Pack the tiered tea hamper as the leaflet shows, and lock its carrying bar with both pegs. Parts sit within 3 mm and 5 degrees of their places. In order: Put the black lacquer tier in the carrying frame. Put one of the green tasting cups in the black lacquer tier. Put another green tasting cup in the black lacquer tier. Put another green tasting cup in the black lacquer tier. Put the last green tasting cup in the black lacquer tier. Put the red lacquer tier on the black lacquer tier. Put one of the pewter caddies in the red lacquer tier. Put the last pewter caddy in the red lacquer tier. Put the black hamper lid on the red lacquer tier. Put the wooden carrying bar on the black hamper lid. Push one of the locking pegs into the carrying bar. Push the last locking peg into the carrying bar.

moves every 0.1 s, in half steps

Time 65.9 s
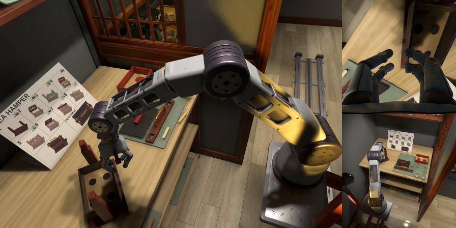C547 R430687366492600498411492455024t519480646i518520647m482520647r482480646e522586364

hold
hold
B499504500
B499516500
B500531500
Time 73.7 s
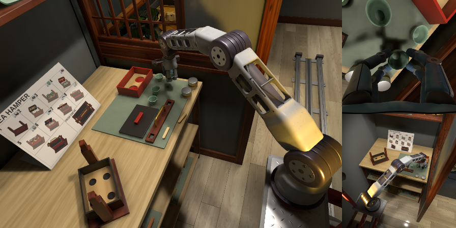C547 R476695504492597523471476592031t519476647i518523647m482524647r482477647e536606417

R458490399
R458490399
R458492399
R458492399498498498500
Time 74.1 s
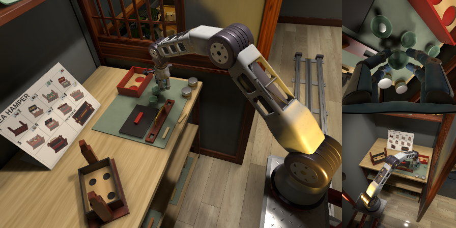C547 R467693482492597522470476592031t519476647i518523647m482524647r482477647e533595405

R456492399
R458492399
R458492399
R458492399498498500500
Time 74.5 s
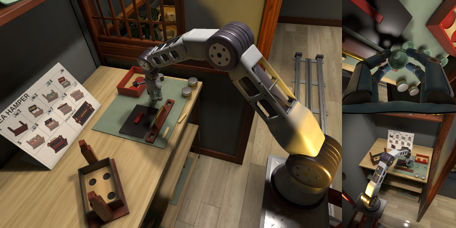C547 R458691460492597522469477592031t519476647i518523647m482524647r482477647e530589393

R458492399
R458492401500498500500
R458492401
R458492399498498500500
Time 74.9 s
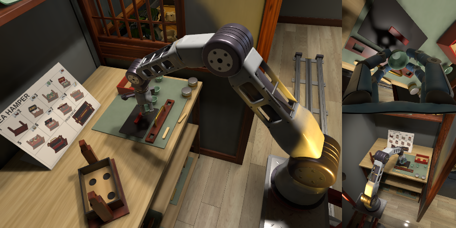C547 R449689438492597522468477592031t519476647i518523647m482524647r482477647e527585382

R458492399
R458492399
R458490399
R458492399498498498500
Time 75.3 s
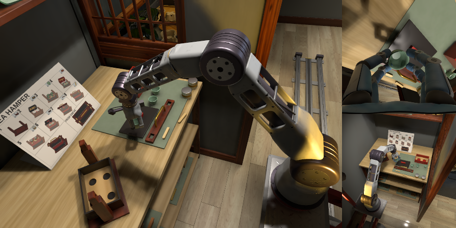C547 R440687416492597521467477592031t519476647i518523647m482524647r482477647e524583371

R458492401
R456492401500498500500
R456492399
R456494399498498500500
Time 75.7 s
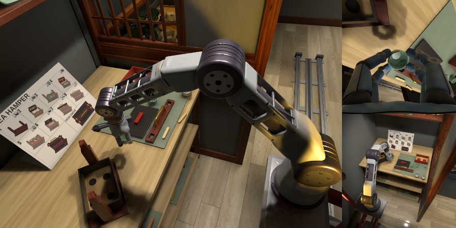C547 R429686391492597521466477591031t519476647i518523647m482524647r482477647e518585359

R454492401498498500500
R454492403
R450492403500498500500
R448494405498498500500
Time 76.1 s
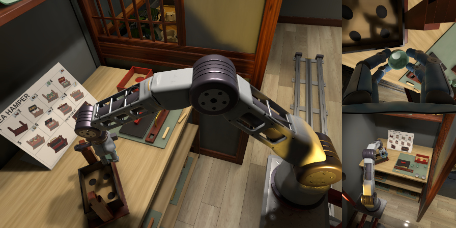C547 R419684370492598521464478591031t519476647i518523647m482524647r482477647e512591349

R440494413498498500500
R428496430
R427512456500498500500
R438534487
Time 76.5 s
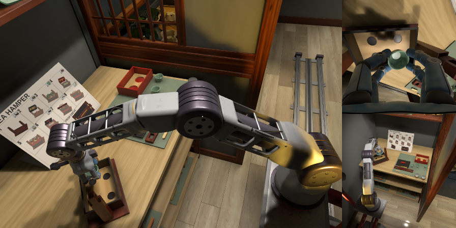C547 R406684357492598520463478590031t519476647i518523647m482524647r482477647e503601344

R456550507
R478552510
R492538508
hold
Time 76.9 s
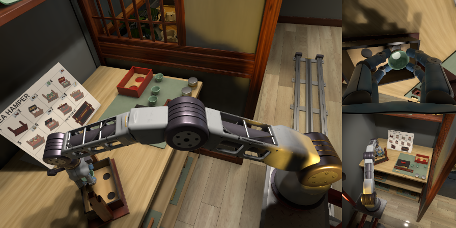C547 R400694358492598520463478590031t519476647i518523647m482524647r482477647e497611345

hold
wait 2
R500500500
hold
hold
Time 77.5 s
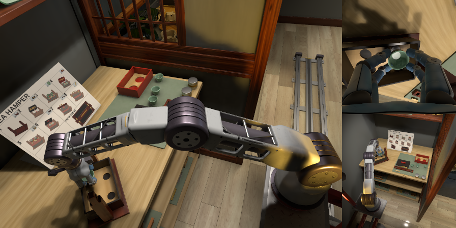C547 R400694359492598520463478590031t519476647i518523647m482524647r482477647e497611345

R498514502
R494528506
R494532506
R498524502502500502500
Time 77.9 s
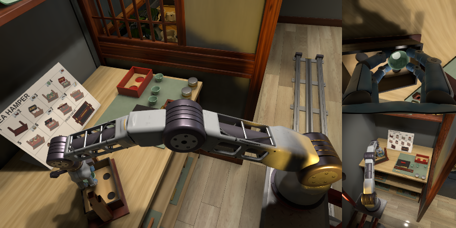C547 R399700360492598520463478590031t519476647i518523647m482524647r482477647e496614346

R500520500
R500516500
R500510500
R500504500
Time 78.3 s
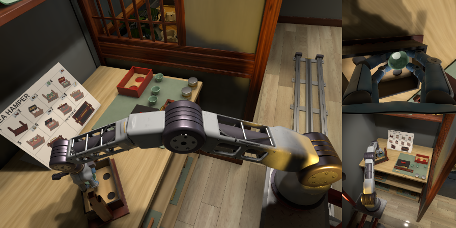C547 R399702359491597521463477590031t519476647i518523647m482524647r482477647e495615345

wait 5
Rt500502499i500498499m500498499r500503499
Rt500501500i500499500m500499500r500501500
Rt500499500i500501500m500501500r500499500
Rr500499500
Rt500498500i500501500m500501500r500499500
Ri500501500m500502500r500498500
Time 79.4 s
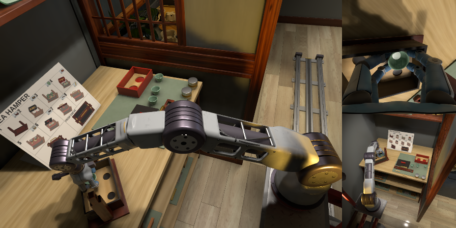C547 R399703360491597521463477590034t519475647i518525647m482525647r482475647e495615345

Rt500495500i500505500m500505500r500494500
Ri500505500
hold
hold
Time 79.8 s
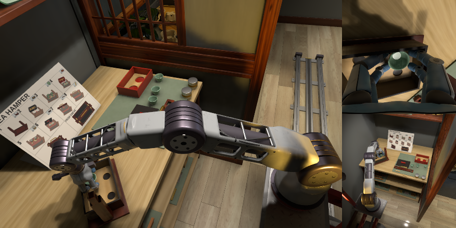C547 R399703359491597521463477590042t519470647i518528647m482529647r482470647e495615345

R500488500i500503500m500502500
R500466500
R506442496i500501500m500501500
R516426490
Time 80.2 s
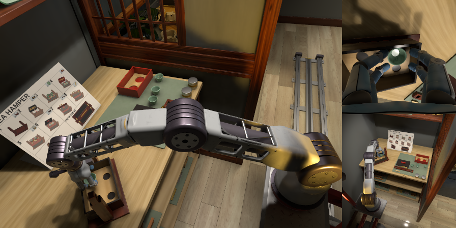C547 R399696359491597521463477590045t519470647i518531647m482530647r482470647e497612345

R532418493
R550424507i500499500
R562432519
R567440525
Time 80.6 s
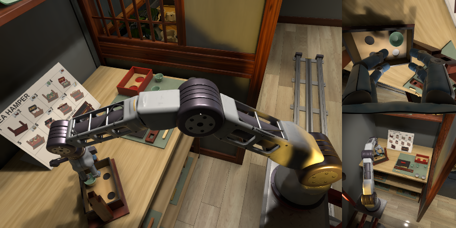C547 R409679360491597521463477590044t519470647i518530647m482530647r482470647e507596346

R559450525
R544462519
R528478511
R512490506
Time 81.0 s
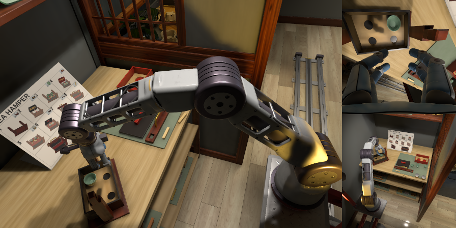C547 R419671364491597521463477590044t519470647i518530647m482530647r482470647e516585347

hold
hold
hold
B500496500
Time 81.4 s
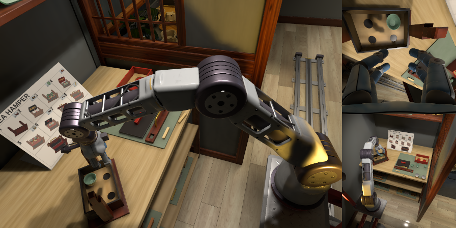C547 R419671365491597521463477590044t519470647i518530647m482530647r482470647e517585348

B500484500
B500469500
B500455500
B501447500
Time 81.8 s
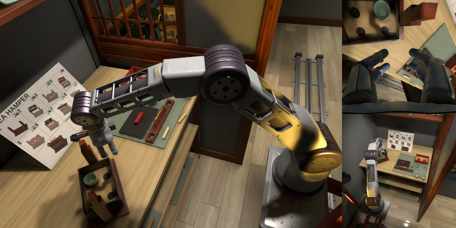C547 R425671378491597521463477590044t519470647i518530647m482530647r482470647e521585359

B501444500
B500448500
B500457500
B500471500
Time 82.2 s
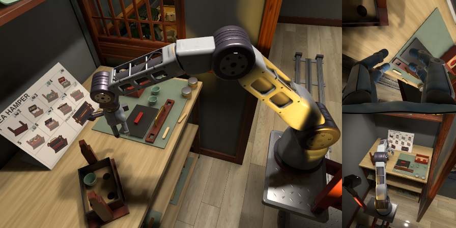C547 R432671398491597521463477590044t519470647i518530647m482530647r482470647e529585380

B500487500
hold
hold
hold
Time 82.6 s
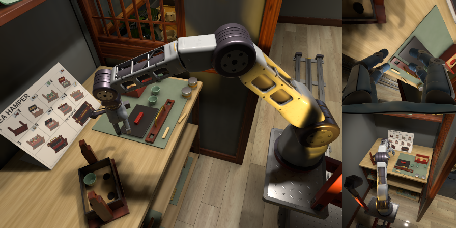C547 R432671400491597521463477590044t519470647i518530647m482530647r482470647e530585383

hold
hold
R507504526500502500500t500499500i500502500m500501500r500499500
R513510556500504500500
R518514582500504500500
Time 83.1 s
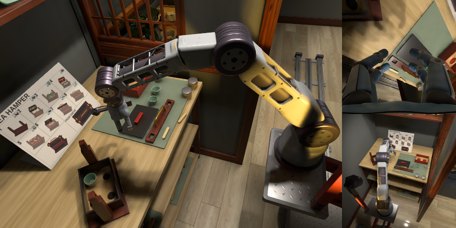C547 R434672406492597521465477591046t519469647i518531647m482531647r482469647e530585385

R522516594500506500500
R524518603500506500500
R524518603500506500500
R526518603502506500500
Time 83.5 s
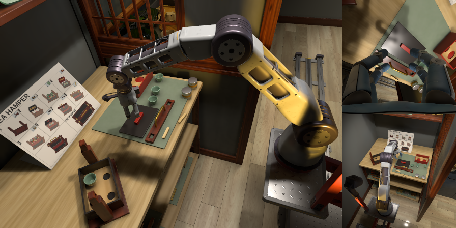C547 R439675427493597521468478592047t519469647i518532647m482531647r482469647e532585395

R524516603502506500500
R524518603500506500500
R524518603500506500500
R524516603502506500500
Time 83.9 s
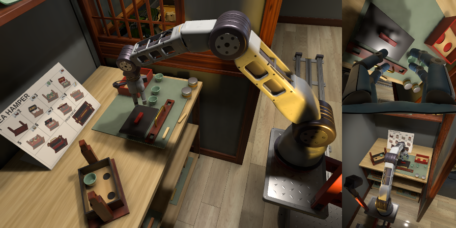C547 R444679450494597522473477594047t519469647i518532647m482531647r482469647e532587406

R524518603502508500500
R526518603502508500500
R524518603500506500500
R524520603500506500500
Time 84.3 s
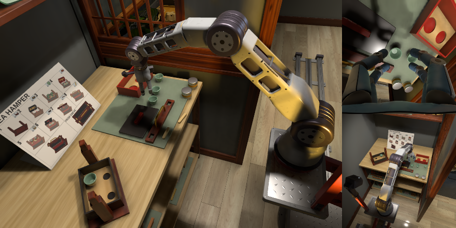C547 R449683472495597522478477595047t519469647i518532647m482531647r482469647e532592417

R524518605502506500500
R524516603502506500500
R524518603502506500500
R524518603502506500500
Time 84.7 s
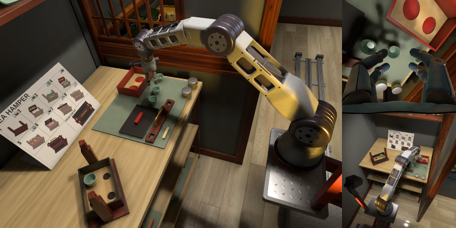C547 R455687495496597523482477596047t519469647i518532647m482531647r482469647e532600429

R524518603500506500500
R524520599500506502500
R522526592502506502500
R515532564502504500500
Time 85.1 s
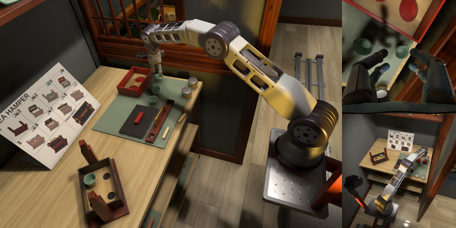C547 R460692517496597523487477596047t519469647i518532647m482531647r482469647e532612442

R509536534
R502522512
hold
hold
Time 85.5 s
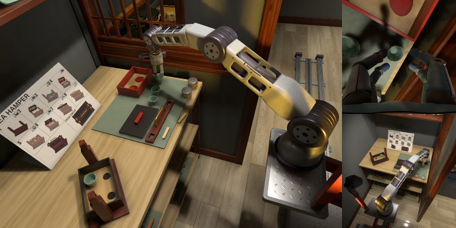C547 R461696521497597523487476596047t519469647i518532647m482531647r482469647e532617444

hold
hold
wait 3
R498520500
R498538498
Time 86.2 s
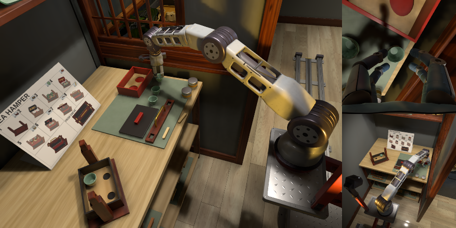C547 R461699521497597523487477596047t519469647i518532647m482531647r482469647e532617445

R498544498
R500534500
R500522500
hold
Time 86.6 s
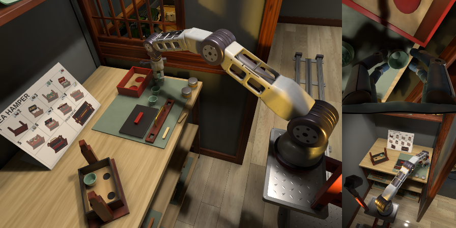C547 R461706521497597523487476596047t519469647i518532647m482531647r482469647e531620445

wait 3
Rt500504500i500496500m500496500r500504500
Rt500506500i500495500m500495500r500506500
Rt500506500i500495500m500495500
Rt500506500i500494500m500495500r500506500
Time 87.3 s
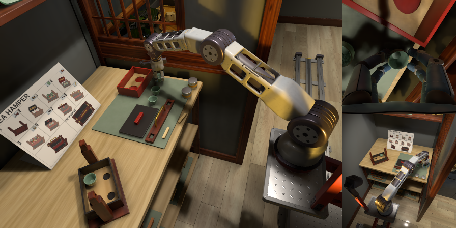C547 R461705521497597523487476596036t519475647i518527647m482526647r482474647e531620445

Rt500506500i500494500m500495500r500506500
Rt500501500i500494500m500495500r500506500
Rt500502499i500498499m500499499r500502499
Rt500506498i500493498m500494498r500506498
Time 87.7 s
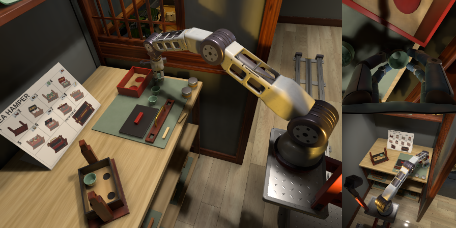C547 R461705521497597523487476596033t519476647i518525647m482525647r482477647e531620445

Ri500494498
hold
R500486500
R498460498
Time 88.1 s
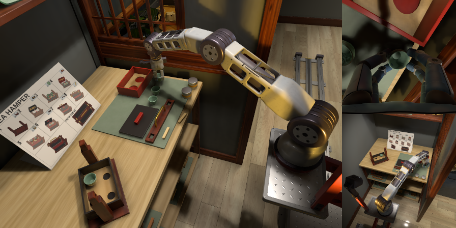C547 R461703521497597523487476596031t519477647i518525647m482525646r482478647e531619445

R493444474
R485446438500498500500
R480458410500496500500
R478472400500496500500
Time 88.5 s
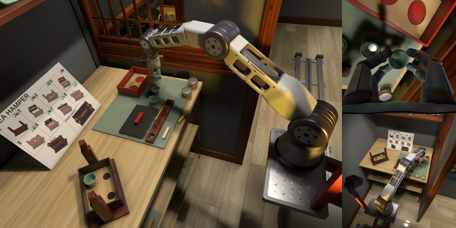C547 R457693507496597524485476596031t519478647i518525647m482525646r482478647e532608437

R478480398500496500500
R478482396500494500500
R478482396498494498500
R476482397498496498500
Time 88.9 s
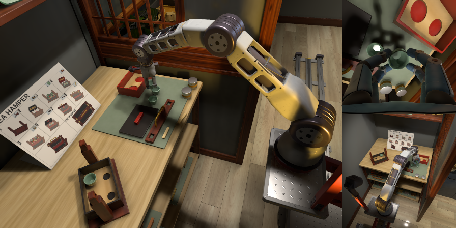C547 R452689484496597523482476595031t519478647i518525647m482525646r482478647e532597425

R478484396498496500500
R478482396498496500500
R478482396498496500500
R476482397500494500500
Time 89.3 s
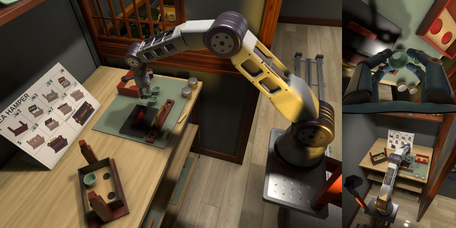C547 R448685461495597523479476595031t519478647i518525647m482525646r482478647e532590413

R476482397500494500500
R476484397498496500500
R476484397498496500500
R476484397500496498500
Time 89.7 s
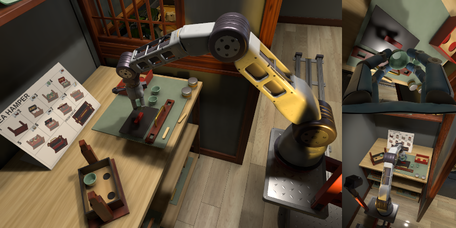C547 R442682439494597523475477594031t519478647i518525647m482525646r482478647e531587402

R474486397500494500500
R472486397498494500500
R472488397498496500500
R470490397498496500500
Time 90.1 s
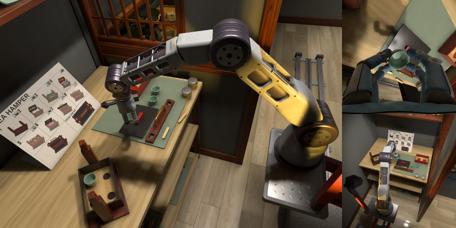C547 R436679416493597522472477593031t519478647i518525647m482525646r482478647e530586391

R470492399500496500500
R466496399500494500500
R464498399
R462500399498496500500
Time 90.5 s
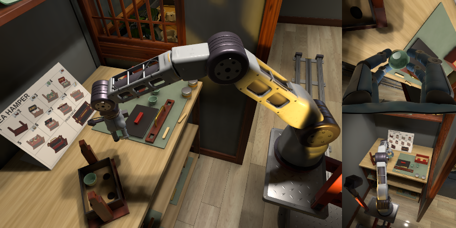C547 R429678394493597522469477592031t519478647i518525647m482525646r482478647e525590381

R458506401498494500500
R454512405500494500500
R450516407500496500500
R448518407498496500500
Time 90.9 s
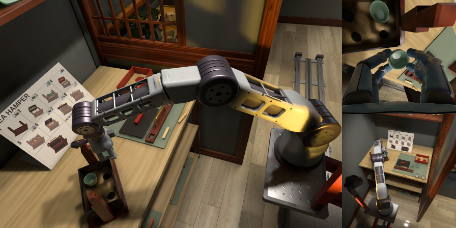C547 R419680373492597522465477591031t519478647i518525647m482525646r482478647e518600371

R454530423498496500500
R467548451500496500500
R480556478
R490554498
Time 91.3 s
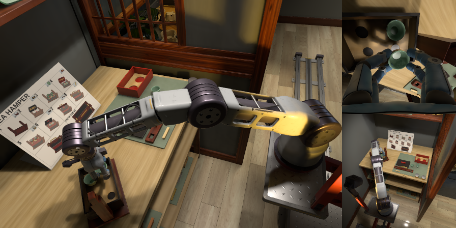C547 R412691364492597521463477590031t519478647i518525647m482525646r482478647e510614365

R496538504
R500518504
hold
hold
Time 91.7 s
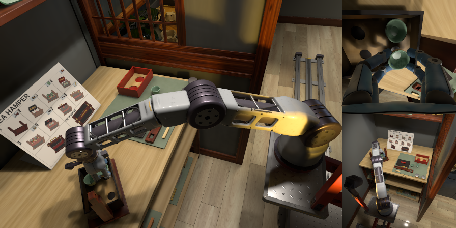C547 R412694364492597521463477590031t519478647i518525647m482525646r482478647e510615365

hold
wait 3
R498514502
R498528504500500502500
R498530504
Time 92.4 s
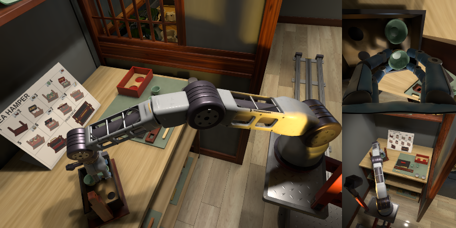C547 R412698365492597521463477590031t519478647i518525647m482525646r482478647e509616365

R500522502
R500522502
R500518502
hold
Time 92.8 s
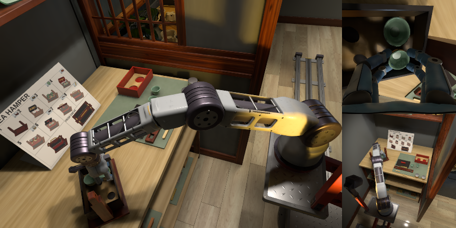C547 R412702365491597521463477590031t519478647i518525647m482525646r482478647e509617365

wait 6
Rt500502499i500497499m500497499r500502499
Rt500501500i500499500m500499500r500501500
Rt500499500i500501500m500501500r500499500
Rm500501500
Rt500499500i500501500m500501500r500499500
